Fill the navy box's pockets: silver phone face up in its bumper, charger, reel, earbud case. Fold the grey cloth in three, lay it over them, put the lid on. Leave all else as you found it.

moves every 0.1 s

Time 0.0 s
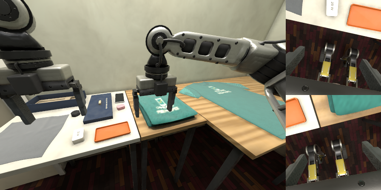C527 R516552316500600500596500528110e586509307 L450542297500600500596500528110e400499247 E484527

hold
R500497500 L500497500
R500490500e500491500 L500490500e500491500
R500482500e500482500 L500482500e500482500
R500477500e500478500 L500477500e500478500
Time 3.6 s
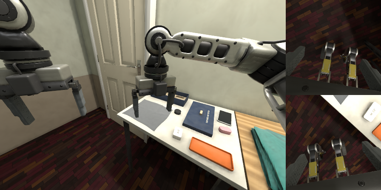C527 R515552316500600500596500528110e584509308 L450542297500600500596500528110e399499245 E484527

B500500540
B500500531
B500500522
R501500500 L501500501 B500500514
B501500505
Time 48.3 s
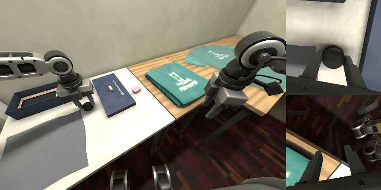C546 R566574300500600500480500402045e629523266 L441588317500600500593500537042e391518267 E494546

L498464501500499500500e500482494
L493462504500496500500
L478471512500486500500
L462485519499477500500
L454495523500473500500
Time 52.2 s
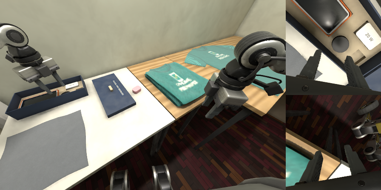C546 R566574300500600500480500402045e629523267 L406574328500600501543499590047e386515259 E494546

L501499493
hold
hold
hold
B500500503
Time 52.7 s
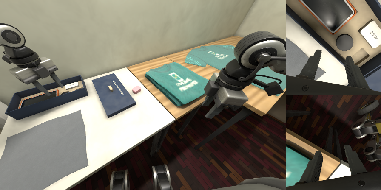C546 R566574300500600500480500402045e629523266 L406574327501600500543500590047e386515257 E494546

B501500511
B501500524
B502500536
R499500500 L499500499 B502500547
B503500556
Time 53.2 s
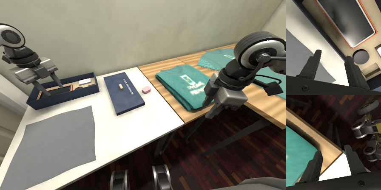C546 R566574300500600500480500402045e630523264 L406574326500600500543500590047e387515260 E494546

B503500563
L499500500 B504500569
B504501574
R499500501 B504501576
B503500575
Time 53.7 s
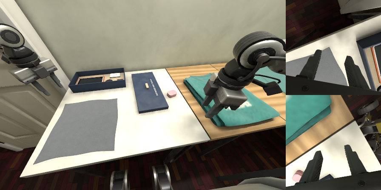C546 R565574300501600500480500402045e631523263 L406574326501600500543499590047e387515260 E494546

B503500572
B503500568
B504500562
B503500553
R501500499 L501500500 B502500543
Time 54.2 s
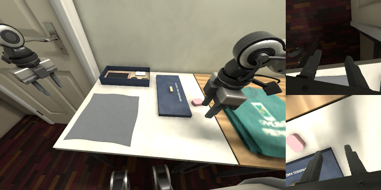C546 R565574300501600500480500402045e629523267 L406574326501600500543499590047e386515257 E494546

B501500533
L501500500 B501500522
L501500501
R501500500 L501500501
hold
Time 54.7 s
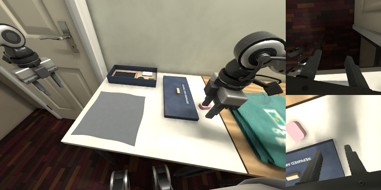C546 R566574300500600500480500402045e629523267 L406574327501600500543500590047e386515257 E494546

hold
hold
R506501507500497500500
R512501516500493500503
R518502525500489500500
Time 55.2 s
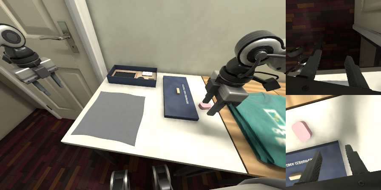C546 R568574303500600500485500401047e630524266 L406574327501600500543500590047e386515257 E494546

R522502531500486500500
R523503531500486500500
R521502528500488500500
R515501521501491500500
R510501514501493500503
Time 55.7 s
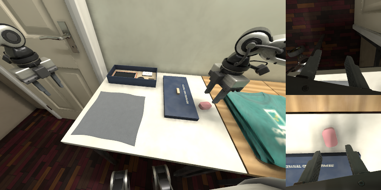C546 R580576319500600500510500400049e629525267 L406574327501600500543500590047e386515257 E494546

R505501507
hold
hold
hold
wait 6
R502509499
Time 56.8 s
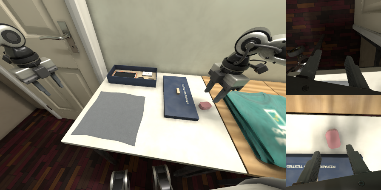C546 R580576320500600500511500401051e629525267 L406574327501600500543500590047e386515257 E494546

R503519499500501500500
R503526500500502500500
R503528500
R502523500
R501516500
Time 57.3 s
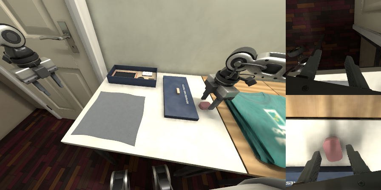C546 R582588320500600500510500400051e630528266 L406574327501600500543500590047e386515257 E494546

R500508500
hold
hold
R500500500500500500460
R500500500500500500460
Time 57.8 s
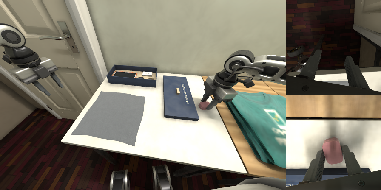C546 R582591320500600500510500400033e630528266 L406574327501600500543500590047e386515257 E494546

R500500500500500500464
hold
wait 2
R500489500
R500477500
R499467501
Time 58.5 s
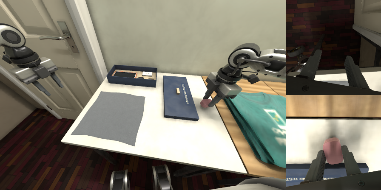C546 R582586320500600500510500400033e630527266 L406574327501600500543500590047e386515257 E494546

R496463503499498500500e497488505
R484470511499490500500
R472480520500483500500
R464491527500479500500
R460498529500476500500
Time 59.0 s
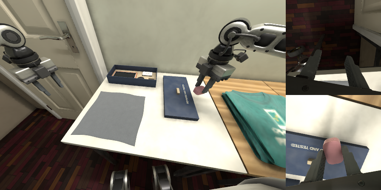C546 R569572329500600499536499407033e623521278 L406574327500600500543500590047e386515257 E494546

R459501529501475500500
R459501529501476501500
R460501530500476501500
R460501530500476500500e462497530
R460501529501476500500e460497527
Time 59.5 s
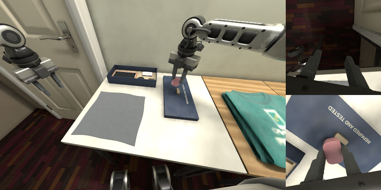C546 R546573345500600499574499433033e603519297 L406574327500600500543500590047e386515257 E494546

R460501529501475500500e457497524
R460501530501475500500e454501522
R460501530501476501500e452502519
R462501528501477501500e452503515
R466501525501480500500
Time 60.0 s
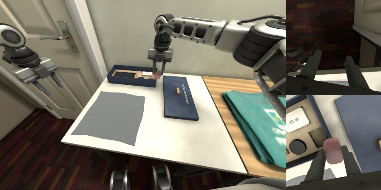C546 R526573360500600499595500469033e577519309 L406574327500600500543500590047e386515257 E494546

R474501519501485500500
R484500512501490500500
R493500506501495500500
hold
hold
hold
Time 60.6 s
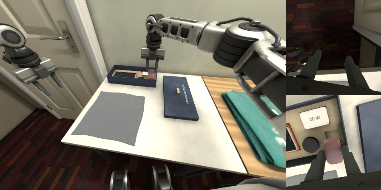C546 R518573365500600500599500486033e565521310 L406574327501600500543500590047e386515257 E494546

hold
R501510502
R502521503
R501525502
R500521500
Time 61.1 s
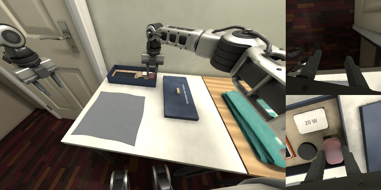C546 R518582366500600500599500486033e565524311 L406574327501600500543500590047e386515257 E494546

R500516500
R500512500
R500510500
R500508500
R500505500
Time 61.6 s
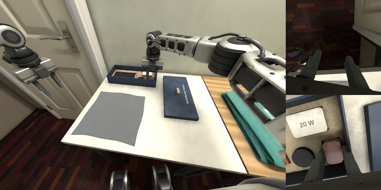C546 R518588366500600500599500486033e565528311 L406574327501600500543500590047e386515257 E494546

hold
hold
hold
R500500500499499500510 L504500501500507500500
R500498500499499500504 L508500503500514500496
R500487500500500500500 L512500505500521500500
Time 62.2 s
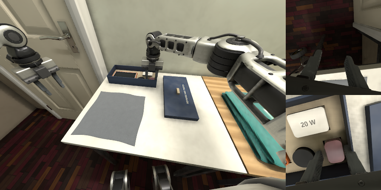C546 R518588366500600499599500487041e564528311 L408574327501600500552500586043e386515258 E494546

R501475499500502500500 L515500506500526500500
R498469495500508500500 L516501506500529500500
R495469490500515500500 L516501506500529500495
R492479485500523500500 L516501506500529500500e507497510
R491493481500528500500 L517501506500529500497e508495510
